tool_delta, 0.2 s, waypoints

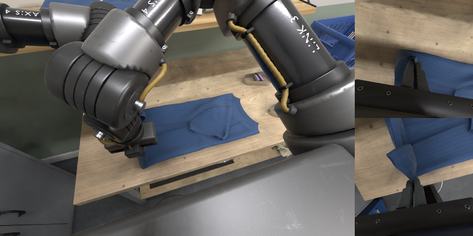R -110 400 174, -3 99 13, 97 0 22, 5. L -157 401 382, -8 94 34, 97 0 23, 4. Base. Head -17 54. Camera 687, 0 81 58, 100 0 0

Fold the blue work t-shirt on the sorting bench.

R497487500501500499495 L498477498499499503498 B500500480 E501499
